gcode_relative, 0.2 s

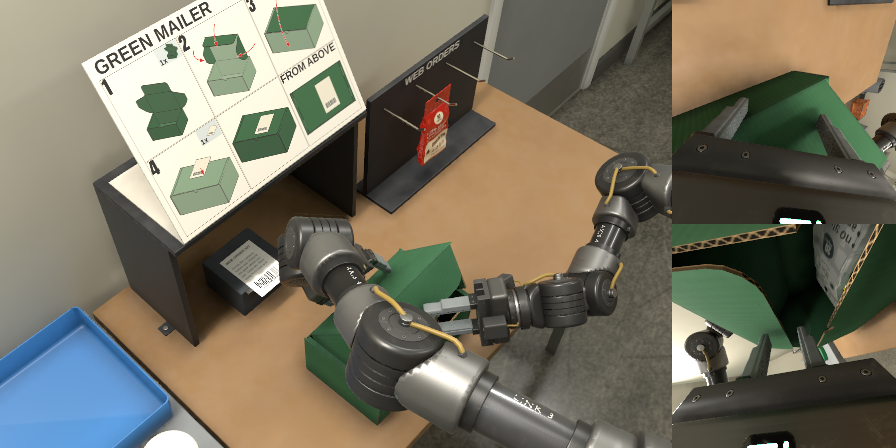R 513 94 160, 73 66 -17, -25 3 -97, 38. L 661 95 131, -12 -57 -82, -42 -72 56, 95. Base. Camera 213 707 1190, 41 -50 -76, -77 -63 0

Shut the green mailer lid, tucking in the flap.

T1 G91 G1 X-4.4 Y0.6 Z-5.1 A0.4 B8.1 C0.1 S37.8
T2 G91 G1 X-2.5 Y-0.1 Z-0.9 A0.4 B-2.3 C-0.5 S95.4
